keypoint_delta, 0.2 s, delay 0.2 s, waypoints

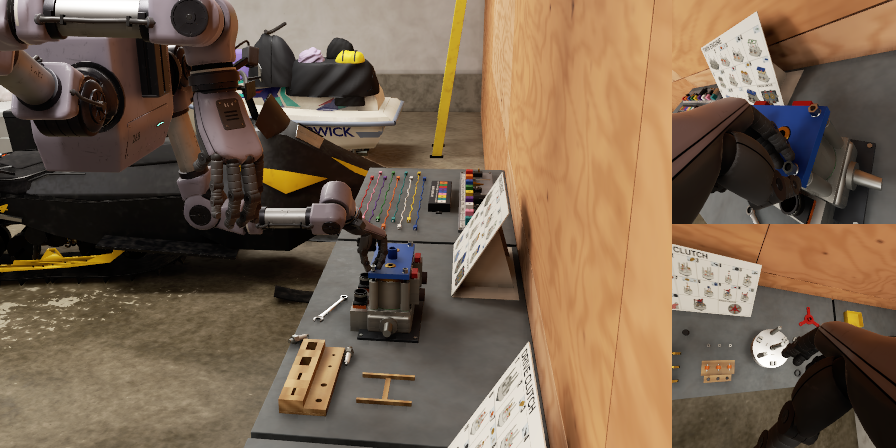R -161 301 1003, -36 89 29, 62 46 -64, 96, tips 15 -12 123, 26 105 124, 5 106 125, -16 106 122, -40 102 103. L 76 761 1824, 0 100 -1, -78 -1 -62, 17, tips 16 -31 124, 22 -63 126, 5 -62 125, -11 -40 66, -27 -38 59. Base. Camera 1753, -1 33 94, 100 2 0

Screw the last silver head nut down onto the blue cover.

R500501499500497502500499502t500500500 L501500499513499487488499517t500501500i500501500m500500500r500500500l500500500 B500500500
